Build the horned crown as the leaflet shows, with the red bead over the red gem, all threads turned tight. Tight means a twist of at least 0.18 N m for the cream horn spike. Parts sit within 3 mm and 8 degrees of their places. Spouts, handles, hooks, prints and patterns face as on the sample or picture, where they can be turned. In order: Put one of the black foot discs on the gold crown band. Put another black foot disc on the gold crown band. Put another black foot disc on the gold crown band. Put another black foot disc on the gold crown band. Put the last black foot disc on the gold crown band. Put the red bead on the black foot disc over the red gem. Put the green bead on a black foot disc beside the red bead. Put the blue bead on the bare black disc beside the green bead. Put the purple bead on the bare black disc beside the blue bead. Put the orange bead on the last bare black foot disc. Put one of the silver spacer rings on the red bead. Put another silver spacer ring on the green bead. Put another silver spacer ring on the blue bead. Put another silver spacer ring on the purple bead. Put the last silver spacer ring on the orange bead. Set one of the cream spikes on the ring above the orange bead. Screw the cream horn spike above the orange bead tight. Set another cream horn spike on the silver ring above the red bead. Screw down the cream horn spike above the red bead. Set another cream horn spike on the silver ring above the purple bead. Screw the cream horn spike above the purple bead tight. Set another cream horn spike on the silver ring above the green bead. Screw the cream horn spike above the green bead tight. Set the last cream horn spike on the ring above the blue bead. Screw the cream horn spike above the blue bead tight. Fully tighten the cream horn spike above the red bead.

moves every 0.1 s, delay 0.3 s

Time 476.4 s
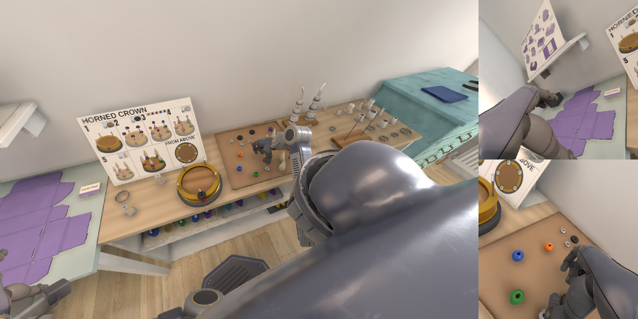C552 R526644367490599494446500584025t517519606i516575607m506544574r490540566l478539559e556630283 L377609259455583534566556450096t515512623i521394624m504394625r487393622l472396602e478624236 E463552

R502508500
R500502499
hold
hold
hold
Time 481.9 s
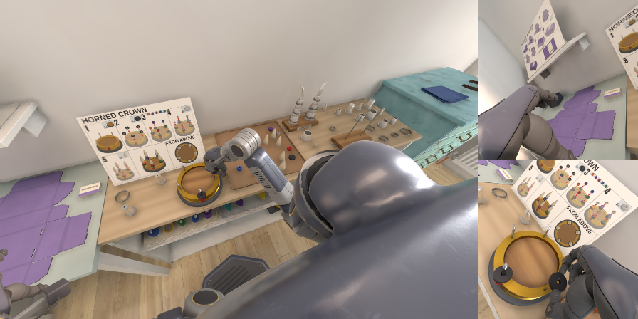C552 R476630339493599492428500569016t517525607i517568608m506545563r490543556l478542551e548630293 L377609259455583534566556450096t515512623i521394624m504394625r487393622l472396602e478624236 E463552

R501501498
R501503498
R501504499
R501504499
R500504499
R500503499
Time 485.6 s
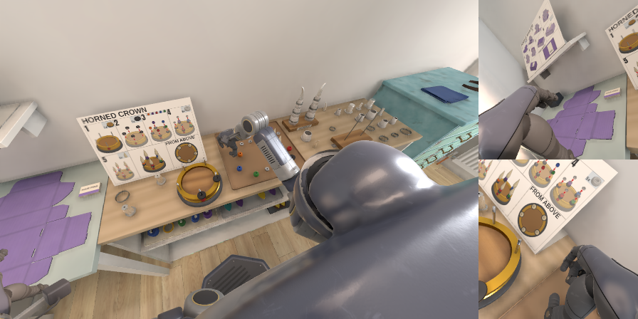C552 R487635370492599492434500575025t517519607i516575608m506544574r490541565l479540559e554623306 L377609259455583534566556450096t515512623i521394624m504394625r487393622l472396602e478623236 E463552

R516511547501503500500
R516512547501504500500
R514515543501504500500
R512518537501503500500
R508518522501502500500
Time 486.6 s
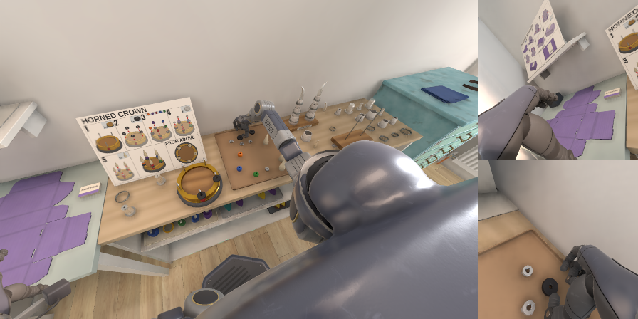C552 R503651413491599493442500582025t517519607i516575607m506543574r490540566l479539560e552609325 L377609259455583534566556450096t515512623i521394624m504394625r487393622l472396602e478623236 E463552

R500499498
R500500498
R500504498
R500508499
R500512499
R500514499t500504500i500496501
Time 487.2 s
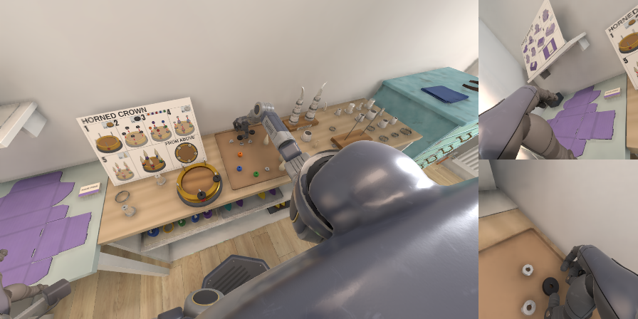C552 R503652413491599494442500582025t517519607i516575607m506543574r490540566l479539560e552610325 L377609259455583534566556450096t515512623i521394624m504394625r487393622l472396602e478623236 E463552

R499512499
R499507499t500504500i500495500
R500503498i501495500
Ri501495500
Ri500499500
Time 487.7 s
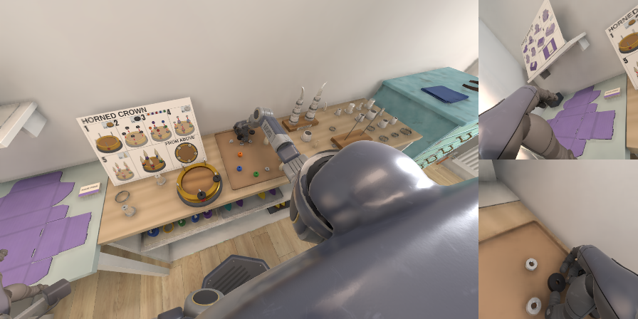C552 R503659413491599494442500582020t517522607i517572608m506543574r490540566l479539560e550611324 L377609259455583534566556450096t515512623i521394624m504394625r487393622l472396602e478623236 E463552

Rt500500499i500498499l500500499
Rt500503499i500497498m500500497r500500498l501501498
Rt501505498i501494497r500500497l501500497
Ri501495498m500500497r500500497l501500497
Rt501506498i501494498m500500497r500500497l501500497
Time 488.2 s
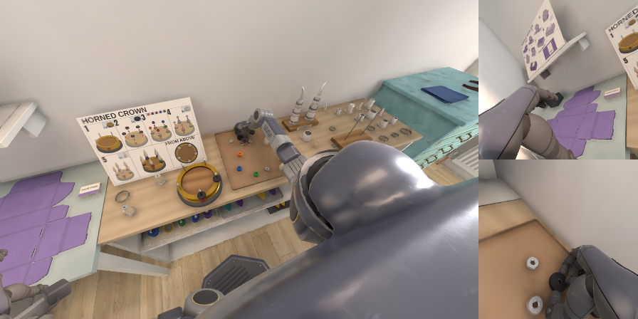C552 R503659413491599494442500582018t517523606i517568608m506543574r490540566l479539559e550611324 L377609259455583534566556450096t515512623i521394624m504394625r487393622l472396602e478623236 E463552

Rm500500497r500500497
R499498499m500500497r500500497l500500498
Rm500500497r500500497l500500498
hold
Rt500505498m500500497r500501497l500501498
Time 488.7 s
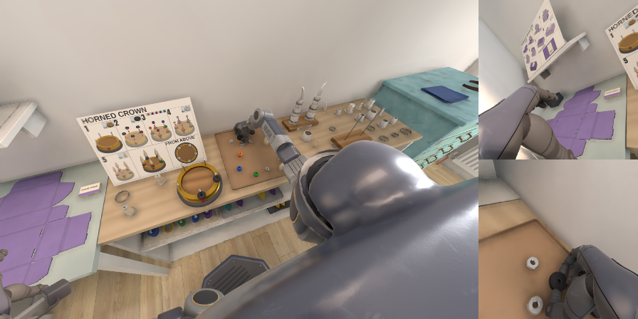C552 R503659413491599494442500582016t517525606i517567607m506544569r490540561l480539555e550611324 L377609259455583534566556450096t515512623i521394624m504394625r487393622l472396602e478623236 E463552

hold
R500496498
R500491498m500501498r499501499l500501499
R500481499
R500468499e507491507
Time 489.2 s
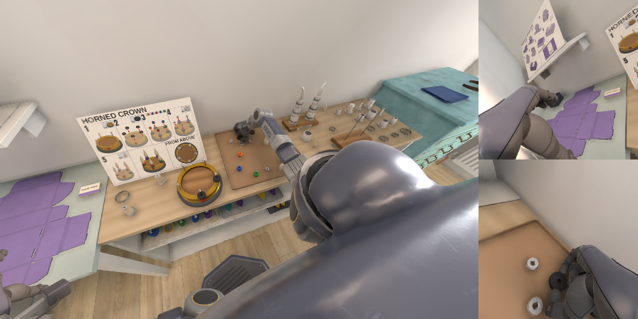C552 R502659413491599494442500582016t517525607i517567607m506544565r490541557l479540552e550611324 L377609259455583534566556450096t515512623i521394624m504394625r487393622l472396602e478623236 E463552

R498459495r500502499l500501499
R494455489
R486460480500497500500
R478473468500495499500
R473484460499494499500
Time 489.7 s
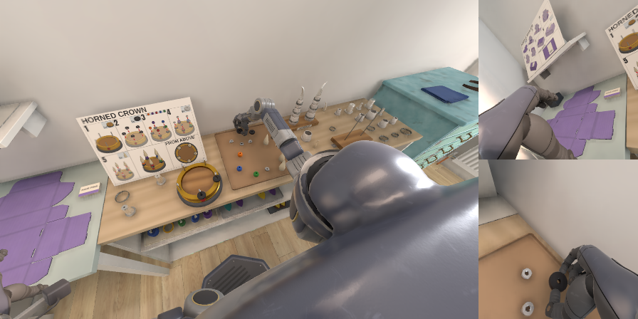C552 R502644412491599494442499582016t517525607i517567607m506545563r490542556l478542551e553609325 L377609259455583534566556450096t515512623i521394624m504394625r487393622l472396602e478623236 E463552

R472489457499494500500e500510491
R471492457499494500500e499510490
R471492457500494500500e496509491
R471492457500493500500
R471492457499494500500
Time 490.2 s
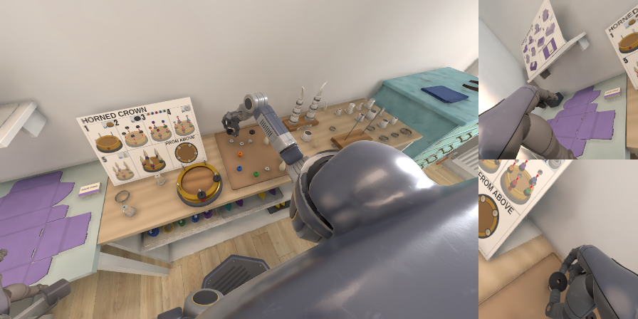C552 R489632394492599493435500576016t517525607i517567607m506545563r490543556l478542551e554611322 L377609259455583534566556450096t515512623i521394624m504394625r487393622l472396602e478624236 E463552

R471492457499494500500
R471492457500494500500
R474494460500494500500
R478497466500495500500e493503499
R483503475499496501500e496503498
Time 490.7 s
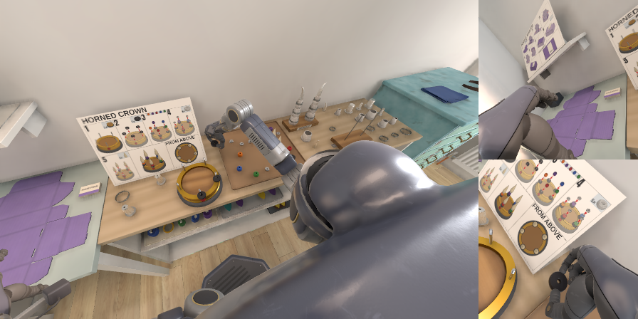C552 R472629371493599492427500568016t517525607i517567607m506545563r490543556l478542551e550616318 L377609259455583534566556450096t515512623i521394624m504394625r487393622l472396602e478623236 E463552

R490507485
R496507493500499500500
R499503497
hold
hold
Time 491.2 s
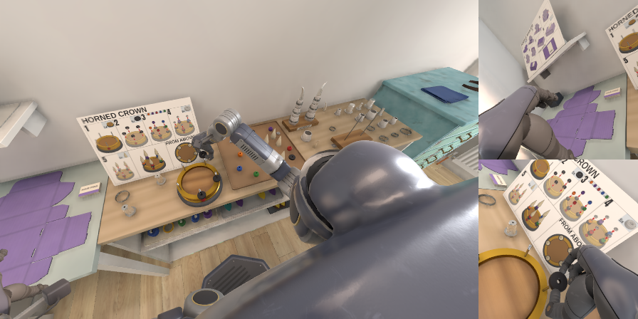C552 R463629358493599491422500563016t517525607i517567607m506545563r490543556l478542551e546619316 L377609259455583534566556450096t515512623i521394624m504394625r487393622l472396602e478624236 E463552

hold
hold
R501500500
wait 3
R500501499
R500503499
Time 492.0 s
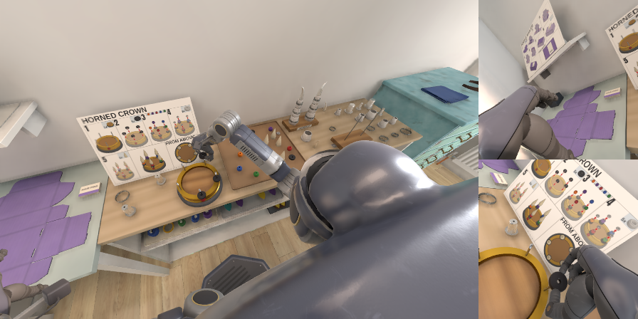C552 R463630358493599491422500563016t517525607i517567607m506545563r490543556l478542551e546619316 L377609259455583534566556450096t515512623i521394624m504394625r487393622l472396602e478624236 E463552

R501504499
R501504499
R500504499
R500504499
R500504499
R501504499t499506497i501494499
